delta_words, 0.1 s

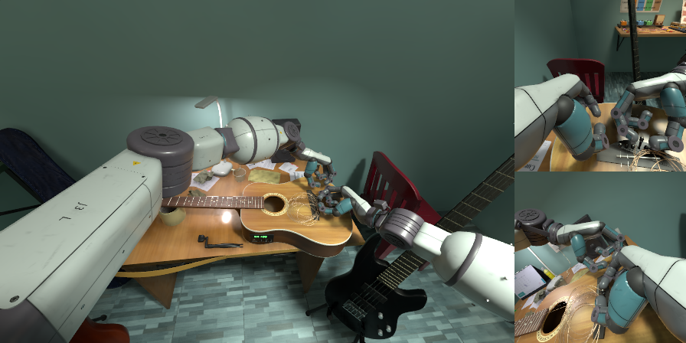R 223 530 455, -86 45 23, 28 3 96, 7, tips 24 38 133, 27 75 136, 9 55 88. L 257 526 533, 18 86 -47, -94 0 -35, 5, tips 24 -40 133, 27 -76 135, 8 -54 93. Base. Head -6 40. Camera 636, 0 64 76, 100 0 0

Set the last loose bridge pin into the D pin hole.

R up 3 close 2t500503500i500500500m500499505 L right 0 close 1t500499499i500500500m500500500 B500500500 E500500
